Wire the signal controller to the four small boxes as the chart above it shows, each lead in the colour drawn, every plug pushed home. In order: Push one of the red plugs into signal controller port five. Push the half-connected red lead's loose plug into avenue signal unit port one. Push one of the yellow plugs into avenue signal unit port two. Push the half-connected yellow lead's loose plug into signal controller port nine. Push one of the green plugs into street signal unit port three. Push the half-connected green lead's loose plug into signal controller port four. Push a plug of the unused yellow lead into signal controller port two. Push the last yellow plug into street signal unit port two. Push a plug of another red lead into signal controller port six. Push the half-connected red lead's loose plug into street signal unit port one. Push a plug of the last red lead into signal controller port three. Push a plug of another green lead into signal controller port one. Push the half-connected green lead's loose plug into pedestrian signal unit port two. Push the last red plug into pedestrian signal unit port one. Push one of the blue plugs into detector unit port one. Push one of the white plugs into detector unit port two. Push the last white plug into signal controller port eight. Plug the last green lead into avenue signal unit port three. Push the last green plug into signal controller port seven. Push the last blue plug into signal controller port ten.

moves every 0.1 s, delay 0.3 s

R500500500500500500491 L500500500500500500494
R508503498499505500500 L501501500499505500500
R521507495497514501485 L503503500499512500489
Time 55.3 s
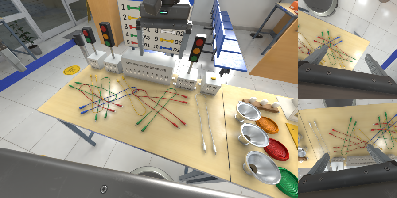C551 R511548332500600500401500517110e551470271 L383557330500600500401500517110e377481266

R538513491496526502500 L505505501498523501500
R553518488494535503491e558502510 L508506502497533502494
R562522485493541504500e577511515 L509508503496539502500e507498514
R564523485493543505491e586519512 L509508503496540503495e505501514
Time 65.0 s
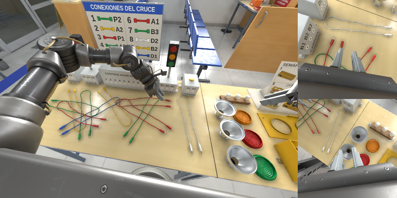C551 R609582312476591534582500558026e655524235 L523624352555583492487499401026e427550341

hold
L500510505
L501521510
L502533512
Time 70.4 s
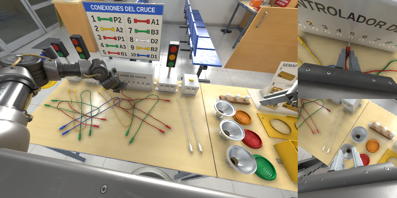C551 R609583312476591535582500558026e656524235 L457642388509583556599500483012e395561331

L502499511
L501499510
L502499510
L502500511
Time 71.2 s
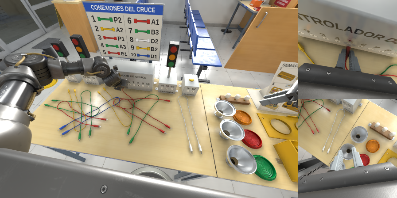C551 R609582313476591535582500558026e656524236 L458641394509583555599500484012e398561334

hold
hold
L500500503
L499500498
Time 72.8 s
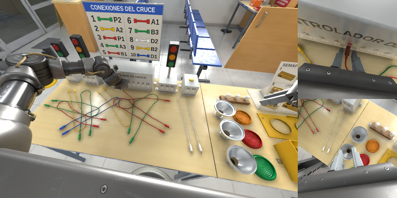C551 R609583312476591535582500558026e656524235 L458641395509582556599500485025e398562333

L500475486499501500500
L507467472500507500500
L518472462500515500500
L537485467499528500500e493490498
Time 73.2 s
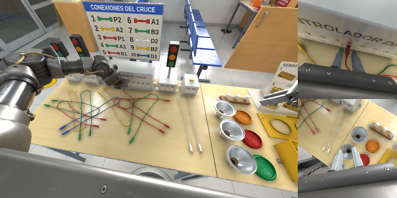C551 R609583312476591534582500558026e656524235 L458637392509583556599500484025e396559332

L555498479499538500500
L566506486499544501500
L568507487499546500500
L568506485499547500500
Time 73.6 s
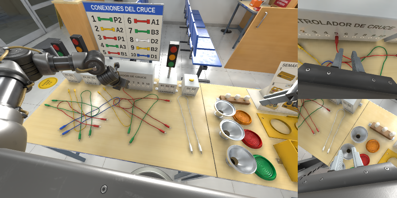C551 R609582313476591535582500558026e656524235 L471630380527583549588500452025e394555332

L566505484499547500500
L565505483500546500500e550498516
L562506484500544500500e560495516
L556512486500540500500
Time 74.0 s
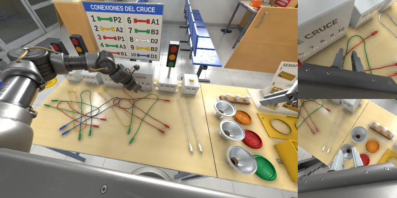C551 R609582312476591534582500558026e656524235 L498632374549584523542500409025e407558337

L547517488500535500500
L528522492500522500500
L512520497500509499500
L501514499
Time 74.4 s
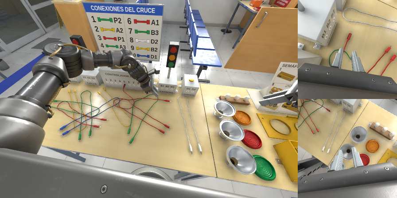C551 R609583312476591534582500558026e655524235 L520638368553584492486500401025e432558342

L498505499500500500500
L499500500
hold
hold
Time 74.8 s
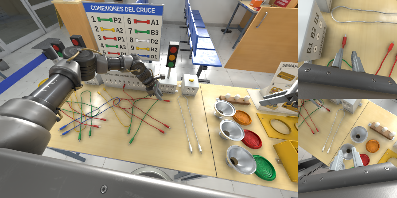C551 R609583312476591534582500558026e656524235 L524643367553584488478500403025e438561341

L509504501
L518508503
L526514503
L527518504500499500500
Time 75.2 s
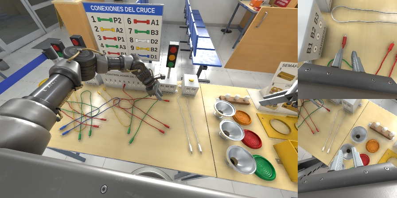C551 R609583312476591534582500558026e656524235 L524644367553584488478500402025e439561342

L519519502
L507516501
L500509501
L499503500
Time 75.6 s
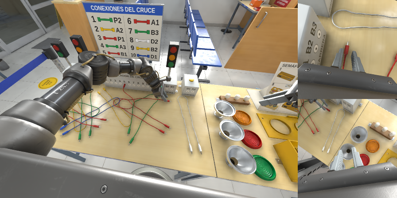C551 R609583312476591534582500558026e655524235 L534650368553584488478499402025e451566340

hold
hold
hold
L500500500500500500475
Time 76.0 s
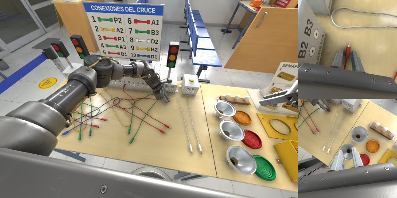C551 R609583312476591534582500558026e656524235 L534653368553584488478500402025e452568339

hold
hold
hold
hold
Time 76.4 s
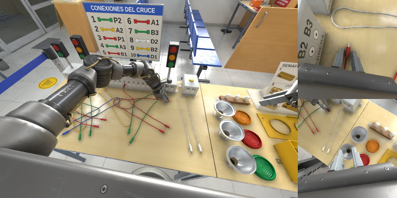C551 R609583312476591534582500558026e656524235 L535653368553584488478500402012e452568339

hold
L499489497
L498476494
L497462490500498500500
L497457487500495500500
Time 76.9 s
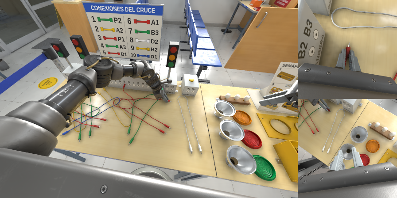C551 R609583312476591534582500558026e656524235 L534652367553584488478500402012e451567340

L496466492500483500500
L495481499500469500500
L493494505500461499500
L493498507500460499500
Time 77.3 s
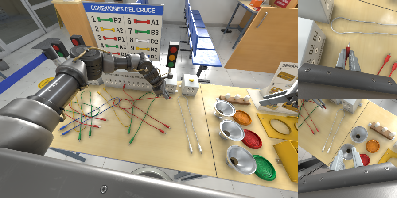C551 R609583312476591534582500558026e656524235 L533637364554584494489500401012e442559342

L492499507500459499500
L492499506500459500500
L491499506501459500500
L490499506501459501500e530498500
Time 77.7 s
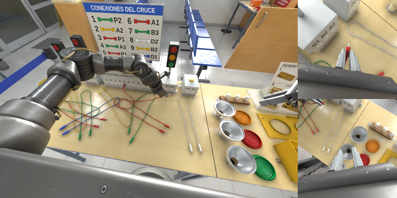C551 R609583312476591534582500558026e656524235 L530635366550584523543500410012e436562341

L489500506500459501500e538495499
L490501506500460501500e544495497
L492508512501466501500e543494495
L495516517501473501500e539499493
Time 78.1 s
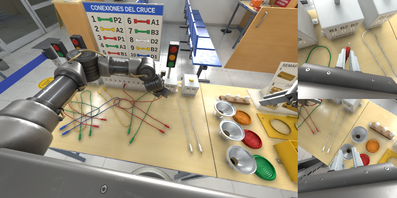C551 R609583312476591534582500558026e656524235 L526634369530583547585499447012e446562341

L498518519500483501500
L500516515
L500509508500499500500
L499503503
